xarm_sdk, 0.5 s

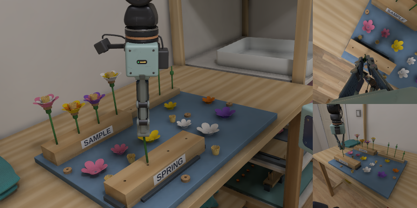R 327 364 158, 3 10 -99, 93 -35 0, 12. Base. Camera -259 545 470, 86 -32 -40, -38 -92 -10
arm.set_servo_cartesian([326.8, 363.8, 158.3, -179.7, -5.8, 69.2])
arm.set_gripper_position(76)
base.move(0.0, 0.0, 0.0)

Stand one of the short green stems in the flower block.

arm.set_servo_cartesian([325.1, 365.9, 155.4, -179.7, -5.8, 69.2])
arm.set_gripper_position(57)
base.move(-0.1, 0.1, 0.0)
